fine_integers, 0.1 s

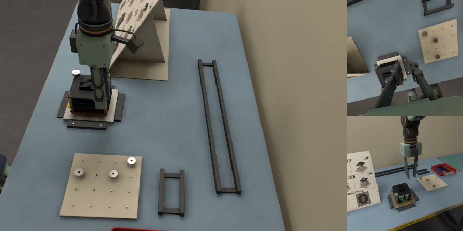R 466 64 122, 0 0 -100, -1 -100 0, 28. Base. Camera 585 -500 675, 6 68 -73, 100 1 9
46550,6394,12226,-31394,163,23,2832,0,0,0

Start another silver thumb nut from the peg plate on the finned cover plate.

49542,2512,12126,-30799,-6100,30,2836,2,13,0
